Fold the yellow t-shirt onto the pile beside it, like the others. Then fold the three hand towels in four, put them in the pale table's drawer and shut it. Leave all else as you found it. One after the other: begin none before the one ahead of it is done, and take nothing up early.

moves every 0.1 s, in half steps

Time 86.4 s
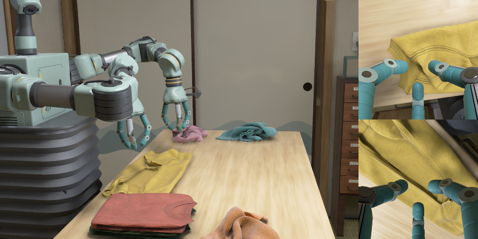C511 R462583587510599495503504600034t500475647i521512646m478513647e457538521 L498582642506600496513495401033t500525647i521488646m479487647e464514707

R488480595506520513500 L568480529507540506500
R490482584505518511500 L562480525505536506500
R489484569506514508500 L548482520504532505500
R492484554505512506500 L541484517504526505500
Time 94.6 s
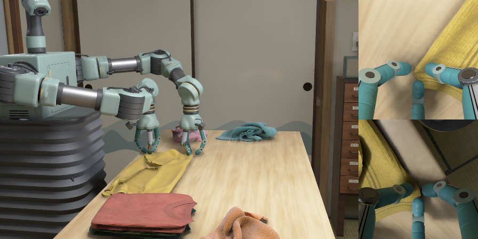C511 R467610660500600500476500597014t500483644i513507644m488507643e457552590 L509610653500600499441499419023t500519645i517490645m483490645e477528711

Rt500494503i506504503m493504504 Lt500505503i502499501
Rt500496502i504502503m495503503 Lt500501500i497502499m502501499
R497500499t500500501i498499500m501499500 Lt500493497i488507495m511506495
R499502498t500498501i500500501m500499500 Lt500487494i481511490m519511490
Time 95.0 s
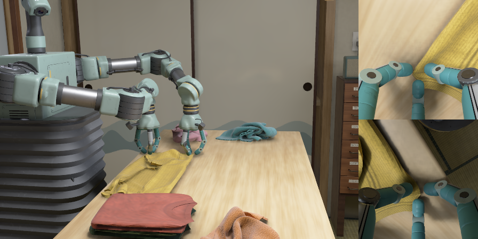C511 R467610660500600500476500597017t500483645i514508645m486508645e457552590 L509611653500600499441499419013t500516644i512493643m488493643e477528711

Rt500502500i497498499m504497499 Lt500487494i483510490m517510490
Rt500504499i494497498m506496498 Lt500492497i491505495m509505495
Rt500503500i495497498m505497498 Lt500499501i498501500m502500501
Rt500501500i498499499m502499499 L497500499t500502502i501498502m499498503
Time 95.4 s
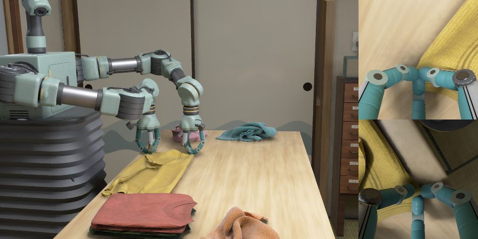C511 R467611660500600500476500597008t500486644i510506644m491505643e457552590 L509611653500600500441500419000t500510642i507497641m494497641e477528711

Rt500499501i501501501m499501501 L497502499t500503503i502498503m498498503
Ri503501502m498502502 Li503498503m497498503
Rt500498502i503502502m497502502 Lt500504503i503498503m497498503
R497502499 Lm497498502
Li502498501
Lm498498501
Rt500498501i501500501m498501501 Lt500506503i502498501m497498501
R497502499t500500501i498499499m501499499 Lt500505503i499500500m500500501
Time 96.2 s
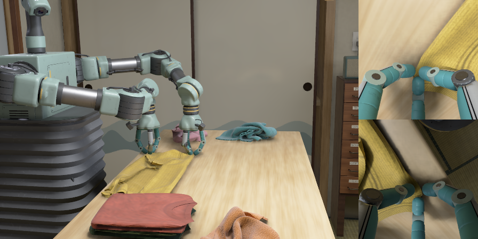C511 R467610660500600500476500597014t500486645i513508646m488507646e457552591 L509611653500600499441500419007t500510643i512493645m490494645e477528711

Rt500506498i490494495m509495495 Lt500501501i494504497m505503498
Rt500512494i483490489m517490490 Lt500496499i488507493m511506494
R497500499t500512494i484491490m516491490 L497502499t500495498i488507493m511506493
R497500499t500515491i483490487m519489486 Lt500490495i484509490m516509489
Rt500516490i482490486m520489485 Lt500486492i480511485m520511485
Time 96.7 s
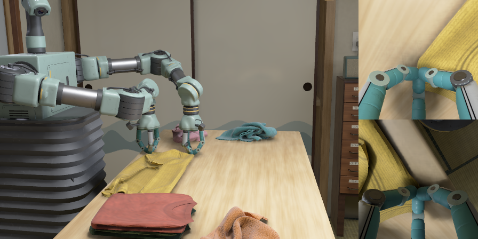C511 R467611660500600500476500597000t500490643i505503642m494503642e457553590 L509611653500600499441500419000t500507642i505498643m494498643e477528711

Rm520488485 L498502501m520511484
Rt500517490i482490486 Lt500486492i480511484m521511484
hold
R497502499 Li479511484
Rm521488484
Lt500486491
Ri481490486 Lm521511483
hold
R497500499
R497492497 L497494499
R497482497 L497484499
R496470495 L497472497
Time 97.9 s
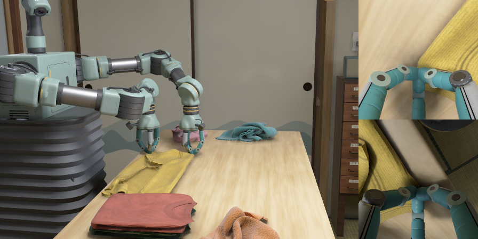C511 R467610660500600500476500597000t500490644i505502642m494503643e457552590 L509611653500600500441500419000t500507642i505498643m495498643e477528711

R496462495 L496460495
R494456496 L495454494
R494456496 L495454494
R496460495 L498460495t500485491
